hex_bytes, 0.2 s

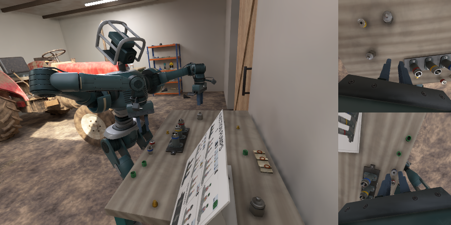R -143 322 669, 2 100 0, -96 2 -27, 21. L 168 327 993, -1 100 -1, -58 -1 -82, 21. Base. Camera 495, -3 35 93, 100 9 0

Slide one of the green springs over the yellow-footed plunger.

800800800800800800CE9800800800800800800CF776F8AF72C
